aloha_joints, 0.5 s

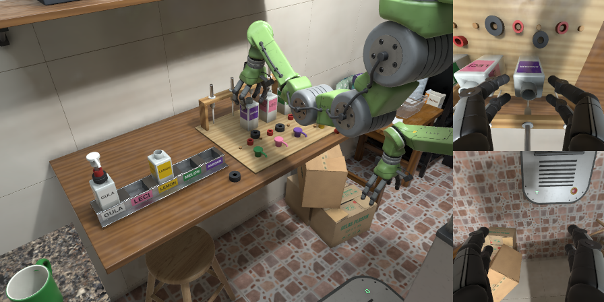R joints -3 -52 49 72 156 82 70, 252 -188 713, 0 0 -100, 0 100 0, 126, tips 18 -74 147, 18 74 147, -18 74 147, -18 -74 147. L joints -7 24 33 61 127 135 50, 646 142 1030, 20 2 -98, -8 100 0, 63, tips 18 39 146, 18 -40 146, -18 -40 146, -18 40 146. Torso joints 792. Base. Camera -244 773 1584, 70 -41 -58, -53 -85 -3
[-0.115, 0.421, 0.580, 1.060, 2.217, 2.360, 0.871, 0.50, 0.018, 0.039, 0.146, 0.018, -0.040, 0.146, -0.018, -0.040, 0.146, -0.018, 0.040, 0.146, -0.058, -0.902, 0.860, 1.257, 2.728, 1.439, 1.215, 1.00, 0.018, -0.074, 0.147, 0.018, 0.074, 0.147, -0.018, 0.074, 0.147, -0.018, -0.074, 0.147, 0.792, 0.000, 0.000, 0.000]

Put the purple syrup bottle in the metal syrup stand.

[-0.116, 0.418, 0.548, 1.069, 2.246, 2.317, 0.904, 0.45, 0.018, 0.034, 0.146, 0.018, -0.034, 0.146, -0.018, -0.034, 0.146, -0.018, 0.034, 0.146, -0.057, -0.902, 0.860, 1.257, 2.729, 1.439, 1.215, 1.00, 0.018, -0.074, 0.147, 0.018, 0.074, 0.147, -0.018, 0.074, 0.147, -0.018, -0.074, 0.147, 0.792, 0.000, 0.000, 0.000]
